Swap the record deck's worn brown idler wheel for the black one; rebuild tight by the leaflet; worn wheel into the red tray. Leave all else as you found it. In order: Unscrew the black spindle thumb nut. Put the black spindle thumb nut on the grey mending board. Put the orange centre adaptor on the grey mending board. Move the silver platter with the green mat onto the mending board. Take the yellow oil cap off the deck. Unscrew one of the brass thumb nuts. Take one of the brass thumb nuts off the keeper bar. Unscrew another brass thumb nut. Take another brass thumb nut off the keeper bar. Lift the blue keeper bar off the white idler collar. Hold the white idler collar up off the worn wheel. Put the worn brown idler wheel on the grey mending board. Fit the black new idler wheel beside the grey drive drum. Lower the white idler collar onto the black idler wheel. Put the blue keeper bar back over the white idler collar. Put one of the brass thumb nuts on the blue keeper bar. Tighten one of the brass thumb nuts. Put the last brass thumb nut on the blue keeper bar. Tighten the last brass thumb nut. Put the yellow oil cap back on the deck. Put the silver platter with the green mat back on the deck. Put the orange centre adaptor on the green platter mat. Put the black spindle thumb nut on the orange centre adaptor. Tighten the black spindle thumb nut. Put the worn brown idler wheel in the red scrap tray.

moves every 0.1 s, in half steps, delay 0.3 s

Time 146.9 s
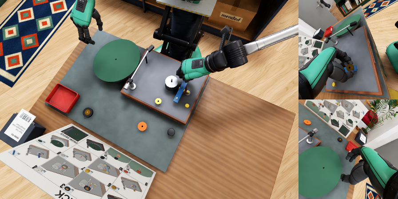C572 R441634361500600499452499412050t515514624i524579625m506579625r490540566l478539560e410606454 L530661328500600501599500484016t515471624i524441625m506440626r490457556l478459551e631596350

hold
L500494500
hold
hold
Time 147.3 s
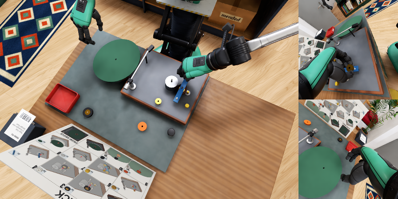C572 R441635360500600499452499412050t515514624i524579625m506579625r490540566l478539560e410606454 L530657328500600500599500484017t514472624i524441625m506440626r490457556l478459551e631596350

L491500518500508500500
L481500537500516500500
L473500547500520498500t502485496
L473502547500522500500
L474508549500522500500
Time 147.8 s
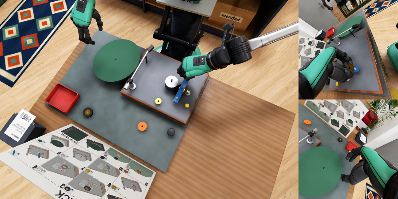C572 R441635360500600500452499412050t515514624i524579625m506579625r490540566l478539560e410606454 L529657330500600500598500481017t514472624i524441625m506440626r490457556l478459551e630595349

L475516545500520500500
L481528533500516500500
L489540520500510500500
L496542510
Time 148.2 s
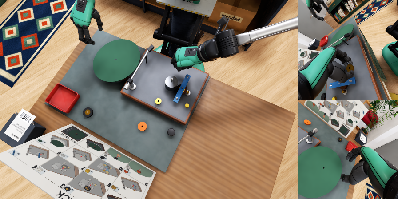C572 R441635360500600499452499412050t515514624i524579625m506579625r490540566l478539560e410606454 L524658339501600500595499468017t515472624i524441625m506440626r490457556l478459551e627594347

L500534502
L500524500
L500516500
L500514500
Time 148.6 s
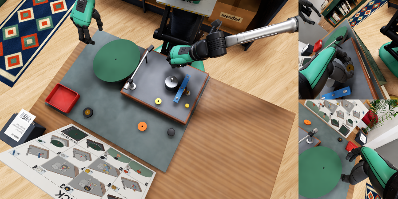C572 R441635360500600499452499412050t515514624i524579625m506579625r490540566l478539560e410606454 L522666344501600500592499460017t515472624i524441625m506440626r490457556l478459551e622596344

L500512500
hold
L502502500
hold
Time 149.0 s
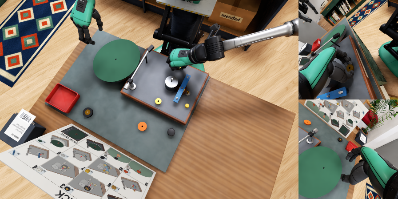C572 R441635360500600499452499412050t515514624i524579625m506579625r490540566l478539560e410606454 L521669344501600500592499460017t515472624i524441625m506440626r490457556l478459551e622596343

hold
L500502500t501488497i498507498m500506497
Lt500496499i499502499m500502499
Lt500501500i500499500m500499500
Lt500501500i500499500m500499500
Lt500502500i500498500m500498500
Lt500502500i500498500m500498500
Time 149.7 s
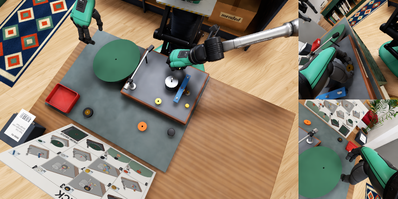C572 R441635361500600499452499412050t515514624i524579625m506579625r490540566l478539560e410606454 L521670344500600500592499460019t515474624i524440625m505439626r490457556l478459551e622597343

Lt500505500i500492500m500493500r500501501l500501501
Lt500508500i500487500m500489500r500501502l501502503
Lt501508500i499487500m501491500r500502506l501502505
Lt501506500i499490500r500501504
L500496500t500502500m501498500
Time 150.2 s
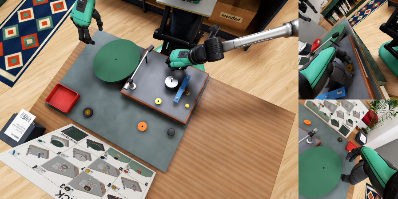C572 R441635360500600499452499412050t515514624i524579625m506579625r490540566l478539560e410606454 L521670344501600500592499460031t514478624i524433625m506432625r490458557l478460552e622597343

L500480502t500493500i500501500m500502500r500501505l500500504
L500460500500502500500t501478496i500511498m500509497r500501503l500500502
L502446498500514500500t503462488i499520496m499518494r499500500l500499500
L504446496500532500500t500503501i500501501m500498501r500500502l500500502
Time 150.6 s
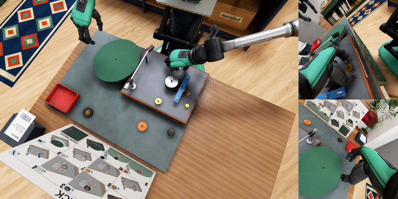C572 R441635360500600500452499412050t515514624i524579625m506579625r490540566l478539560e410606454 L522669344501600500592499460041t515482624i523424625m507428625r490459562l479461557e622596343

L506458490500560500500r500500502l500500502e465490483
L505474484500586498500i501491502e441496468
L505484482500600498500r500500501e425502460
L507492482500606498500e417504465
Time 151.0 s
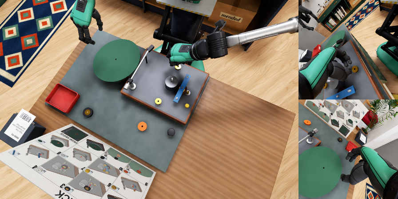C572 R441634361500600499452499412050t515514624i524579625m506579625r490540566l478539560e410606454 L522659343500600499580499441023t516470623i523432625m506432625r490460565l478461559e620595343

L509494482500606498500e411502469
L507496484500606498500e411502475
L507498484498606498500e415496483
L507498482498606498500
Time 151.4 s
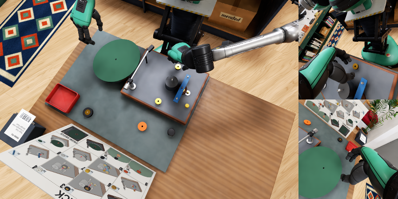C572 R441635360500600500452499412050t515514624i524579625m506579625r490540566l478539560e410607454 L524656338500600500520500402034t515478624i524429625m506429626r490460566l478461560e604595336

L509496482498606498500
L507498482498606498500e438468502
L505498482496606498500e445434518
L507494482496606498500e451422526
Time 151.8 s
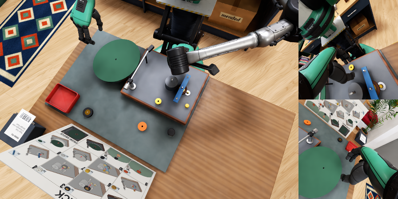C572 R441635360500600499452499412050t515514624i524579625m506579625r490540566l478539560e410606454 L525655335499600500448500415034t515478624i524429625m506429626r490460566l478461560e589594333

L509494482496608498500e471432527
L509494480496606498500e493452520
L509498482498602498500e512474512
L509496482498594498500e524484507
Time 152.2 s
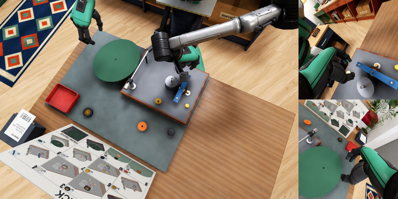C572 R441634360500600499452499412050t515514624i524579625m506579625r490540566l478539560e410606454 L527654331499600500404499474034t515478624i524429625m506429626r490460566l478461560e581581337

L508498486498576500500e528486507
L504496490496554500500e524490505
L502498496498530500500e514494504
hold
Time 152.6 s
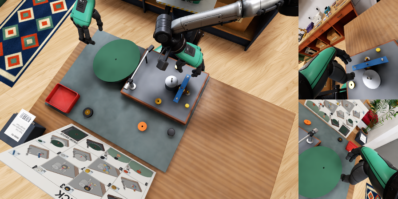C572 R441635360500600500452499412050t515514624i524579625m506579625r490540566l478539560e410606454 L529654327500600501407499538034t515478624i524429625m506429626r490460566l478461560e585577339

hold
hold
L500516494t500496500i500501500m500502500
L502532488498498500500t501488498i499505499m500506498r500500498l501500499
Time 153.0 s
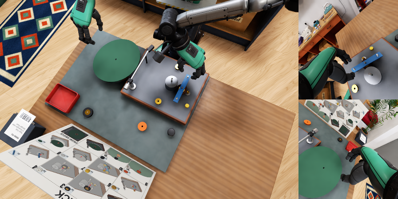C572 R441635360500600499452499412050t515514624i524579625m506579625r490540566l478539560e410606454 L529653327500600500413500550034t515478624i524429625m506429626r490460566l478461560e586576340

L501542484t500496499i500502500m500502499r499500500l501500500
L502540486t500502500m500499500
L500534492r500500501
L500526498
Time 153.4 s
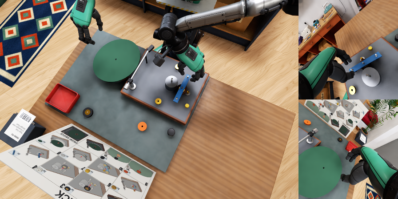C572 R441635360500600499452499412050t515514624i524579625m506579625r490540566l478539560e410606454 L529659325500600500413500549023t516470623i523432625m506433624r490460565l479461559e585579338

L502520500
L502516500
L500510500
hold
